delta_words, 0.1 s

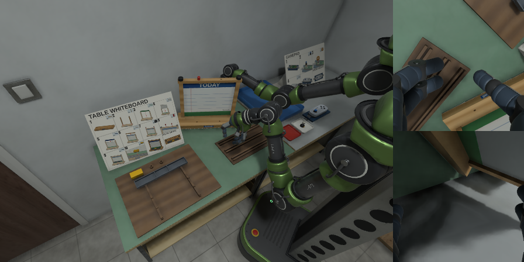R 51 772 1012, -79 48 -38, -22 -80 -56, 126, tips 0 -75 146, 12 73 147, -12 74 147. L 163 679 593, -22 97 10, -88 -24 40, 34, tips 0 26 146, 12 -25 147, -12 -25 147. Base. Camera 874, 1 73 68, 100 -1 0

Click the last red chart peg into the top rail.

R left 9 down 12 away 2 tipaway 0 close 1t500500501i500500500m500500500 L right 0 close 1t500500500i500500500m500500500 B500500500
